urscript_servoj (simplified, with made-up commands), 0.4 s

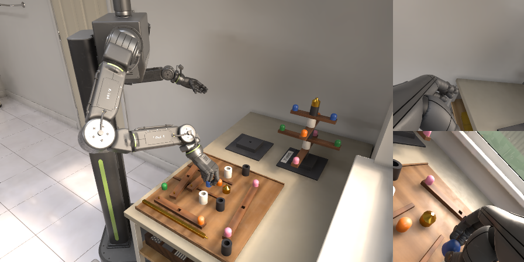R joints -25 48 -11 119 0 -65 72, 352 -358 84, 0 0 -100, 84 -54 0, 16, tips 13 23 104, 20 51 105, 5 52 105, -8 35 48, -18 34 43. L joints -40 14 13 134 21 -36 76, 370 259 201, 61 -61 -51, -63 -76 15, 81, tips 13 10 103, 18 -89 104, 3 -90 105, -11 -90 102, -24 -88 86. Torso joints 878. Base. Camera 257 -1151 742, 5 87 -49, 100 -6 -1
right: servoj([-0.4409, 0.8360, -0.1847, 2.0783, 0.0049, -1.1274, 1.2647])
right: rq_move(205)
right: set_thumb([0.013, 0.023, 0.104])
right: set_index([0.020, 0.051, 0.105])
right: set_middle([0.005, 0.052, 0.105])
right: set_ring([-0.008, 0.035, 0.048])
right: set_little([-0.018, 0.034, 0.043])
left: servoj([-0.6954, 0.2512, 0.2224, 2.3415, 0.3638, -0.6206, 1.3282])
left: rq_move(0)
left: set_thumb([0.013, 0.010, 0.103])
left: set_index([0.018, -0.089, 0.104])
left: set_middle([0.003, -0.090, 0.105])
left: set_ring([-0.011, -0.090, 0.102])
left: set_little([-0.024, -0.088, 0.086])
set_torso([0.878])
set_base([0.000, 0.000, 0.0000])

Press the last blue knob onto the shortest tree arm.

right: servoj([-0.6938, 0.8558, -0.1659, 2.2288, -0.1416, -1.0351, 1.2929])
right: rq_move(252)
right: set_thumb([0.014, 0.038, 0.100])
right: set_index([0.019, 0.045, 0.103])
right: set_middle([0.005, 0.043, 0.102])
right: set_ring([-0.009, 0.036, 0.047])
right: set_little([-0.018, 0.035, 0.043])
left: servoj([-0.6942, 0.2502, 0.2217, 2.3405, 0.3624, -0.6212, 1.3279])
set_base([0.000, 0.000, -0.0001])
